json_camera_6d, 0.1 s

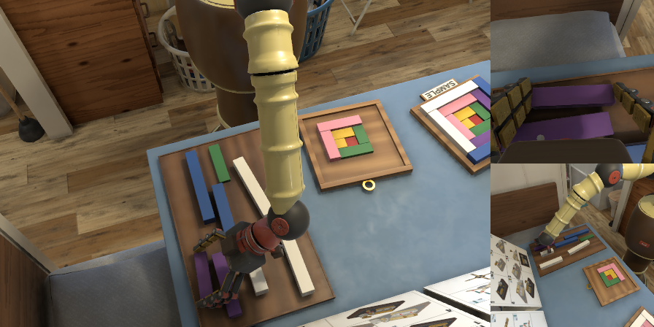R -98 252 1059, -65 53 55, -19 -81 55, 118. Camera 1046, -6 -55 -84
{"arm": {"position": [-0.098, 0.252, 1.059], "rotation": [-0.735, -0.254, -0.629, -0.192, -0.811, 0.552], "gripper": 0.118}}

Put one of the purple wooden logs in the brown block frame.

{"arm": {"position": [-0.099, 0.246, 1.048], "rotation": [-0.735, -0.255, -0.629, -0.192, -0.811, 0.553], "gripper": 0.110}}
